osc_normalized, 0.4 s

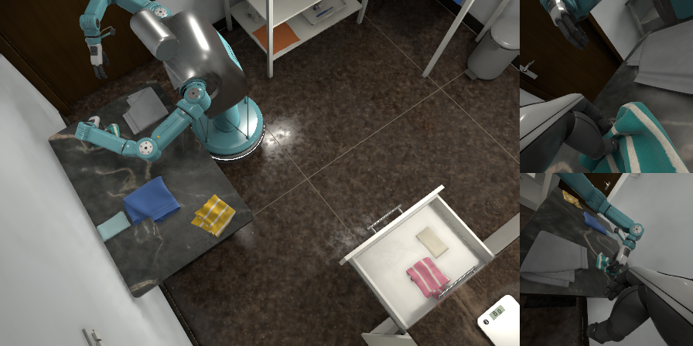R 491 -158 883, 0 0 -100, 47 88 0, 56, tips 15 12 125, 21 82 125, 4 82 125. L 620 82 767, 1 0 -100, 11 99 0, 5, tips 15 -31 125, 21 -50 126, 3 -51 125. Base. Camera 242 1205 2409, -13 -35 -93, -91 41 -3

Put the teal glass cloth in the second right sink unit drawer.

[0.000, 0.000, 0.000, 0.000, 0.000, 0.000, -0.16, 0.000, 0.000, 0.000, 0.000, 0.000, 0.000, 0.000, 0.000, 0.000, -0.001, 0.006, 0.089, 0.001, 0.010, 0.001, 1.00, 0.000, 0.000, 0.000, 0.000, 0.000, 0.000, 0.000, 0.000, 0.000, 0.000, 0.000, 0.000]
